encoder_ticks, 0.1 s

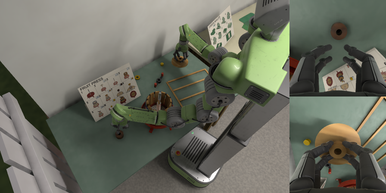R joints 15 -4 62 40 137 130 -63, 505 -289 95, -8 9 -99, -100 -4 7, 20, tips 20 -17 146, 18 19 146, -18 18 145, -18 -17 145. L joints 33 2 39 57 47 -113 -142, 503 421 53, 17 -10 -98, 83 55 9, 30, tips 19 23 147, 18 -23 146, -18 -23 147, -18 23 147. Torso joints 778. Base. Camera 24 766 1220, 35 -44 -83, -78 -62 0
2214,2000,2756,2504,3606,3532,1328,20,20,-17,146,18,19,146,-18,18,145,-18,-17,145,2426,2071,2493,2697,2587,761,428,30,19,23,147,18,-23,146,-18,-23,147,-18,23,147,778,0,0,2048

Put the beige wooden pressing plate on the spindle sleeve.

2148,1955,2825,2506,3575,3633,1326,5,19,-3,140,18,-2,137,-18,-2,137,-18,3,137,2426,2071,2492,2697,2587,761,427,30,19,23,147,18,-23,147,-18,-22,147,-18,23,147,778,0,0,2048
